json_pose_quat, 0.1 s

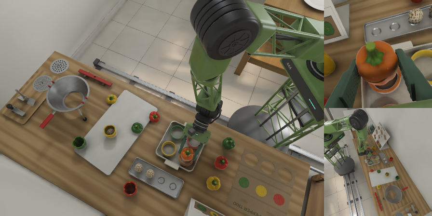R 739 194 83, 53 62 -58, 76 -65 0, 57. Base. Camera 908 403 1055, -11 -43 -90, -97 24 1
{"arm": {"position": [0.739, 0.194, 0.083], "rotation": [0.192, -0.809, -0.371, -0.414], "gripper": 0.057}, "base": [0.000, 0.000, 0.000]}

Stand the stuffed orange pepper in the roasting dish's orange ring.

{"arm": {"position": [0.737, 0.195, 0.062], "rotation": [0.193, -0.808, -0.371, -0.415], "gripper": 0.054}}
